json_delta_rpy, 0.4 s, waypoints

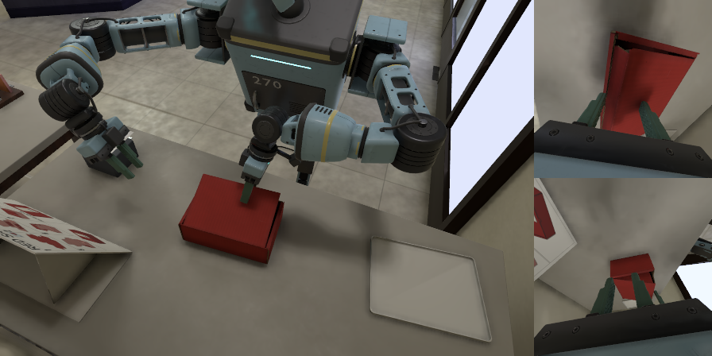R 533 -263 185, -1 52 -85, -100 -6 -2, 30. L 447 17 120, 25 -16 -96, 97 4 24, 59. Base. Camera 936 205 778, -63 -18 -76, -32 95 4

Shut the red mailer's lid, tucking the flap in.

{"right": {"position": {"x": 0.0, "y": -0.2, "z": -0.2}}, "left": {"position": {"x": -5.1, "y": 0.3, "z": -11.6}, "rotation": {"roll": -0.4, "pitch": 14.2, "yaw": 0.1}, "grip": 0.57}, "base": {"forward": -0.1, "left": 0.0, "turn_left": 0.0}}
